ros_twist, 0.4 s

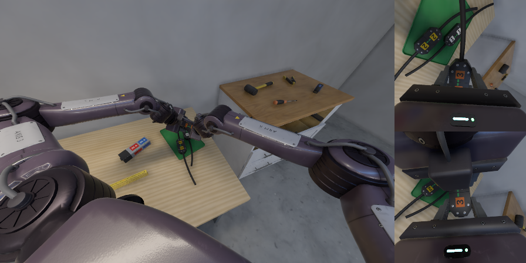R 528 286 1018, 48 52 -71, 80 7 60, 50. L 527 338 1012, 60 -8 -79, 80 8 60, 49. Base. Head 29 47. Camera 126 43 1493, 60 33 -73, 49 -87 0

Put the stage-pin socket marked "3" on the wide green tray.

right_twist: {linear: {x: 0.000, y: 0.002, z: 0.000}, angular: {x: 0.00, y: 0.01, z: 0.00}}
right_gripper: {position: 0.040}
left_twist: {linear: {x: 0.000, y: 0.000, z: 0.000}, angular: {x: 0.00, y: 0.00, z: 0.00}}
left_gripper: {position: 0.068}
cmd_vel: {linear: {x: 0.000, y: 0.000}, angular: {z: 0.000}}
head: {pan: 0.00, tilt: 0.00}
